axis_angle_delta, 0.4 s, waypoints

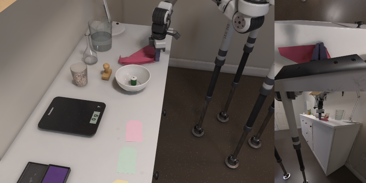R 580 -211 865, -1 0 -100, 48 88 -1, 3. Camera 1266 575 1575, -44 -60 -67, -82 57 2

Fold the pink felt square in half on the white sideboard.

position: 0.6 -2.1 3.4; rotation: -0.26 -0.02 0.97 6.5; gripper: 0.4
